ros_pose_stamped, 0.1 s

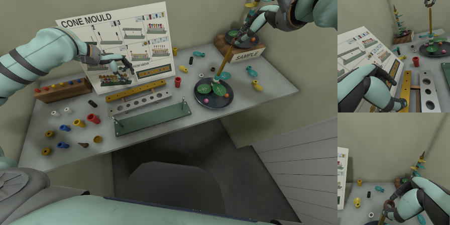R 564 -155 257, 17 47 -87, 97 -25 5, 11, tips 13 23 104, 13 55 105, 5 37 53. L 502 222 130, -18 -38 -91, -91 42 0, 21, tips 13 -16 105, 13 -62 105, 5 -37 62. Base. Camera 181 10 465, 45 8 -89, 12 -99 -3
right_pose: {position: {x: 0.5644, y: -0.1548, z: 0.2566}, orientation: {x: -0.760, y: -0.597, z: -0.217, w: 0.137}}
right_gripper: {position: 0.0108}
right_thumb: {thumb_x: 0.0129, thumb_y: 0.0227, thumb_z: 0.1045}
right_index: {index_x: 0.0126, index_y: 0.0546, index_z: 0.1051}
right_middle: {middle_x: 0.0054, middle_y: 0.0375, middle_z: 0.0533}
left_pose: {position: {x: 0.5023, y: 0.2222, z: 0.1297}, orientation: {x: 0.525, y: -0.823, z: 0.117, w: 0.182}}
left_gripper: {position: 0.0208}
left_thumb: {thumb_x: 0.0125, thumb_y: -0.0162, thumb_z: 0.1048}
left_index: {index_x: 0.0130, index_y: -0.0623, index_z: 0.1053}
left_middle: {middle_x: 0.0054, middle_y: -0.0368, middle_z: 0.0624}
base: {forward: 0.0000, left: 0.0000, turn_left: 0.000}

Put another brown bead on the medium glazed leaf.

right_pose: {position: {x: 0.5620, y: -0.1489, z: 0.2540}, orientation: {x: -0.758, y: -0.604, z: -0.213, w: 0.125}}
right_gripper: {position: 0.0000}
right_thumb: {thumb_x: 0.0138, thumb_y: 0.0326, thumb_z: 0.1022}
right_index: {index_x: 0.0137, index_y: 0.0454, index_z: 0.1024}
right_middle: {middle_x: 0.0054, middle_y: 0.0375, middle_z: 0.0532}
left_pose: {position: {x: 0.5022, y: 0.2223, z: 0.1297}, orientation: {x: 0.525, y: -0.823, z: 0.117, w: 0.183}}
left_gripper: {position: 0.0206}
left_thumb: {thumb_x: 0.0125, thumb_y: -0.0164, thumb_z: 0.1048}
left_index: {index_x: 0.0130, index_y: -0.0622, index_z: 0.1053}
left_middle: {middle_x: 0.0054, middle_y: -0.0366, middle_z: 0.0619}
base: {forward: 0.0000, left: 0.0001, turn_left: 0.000}
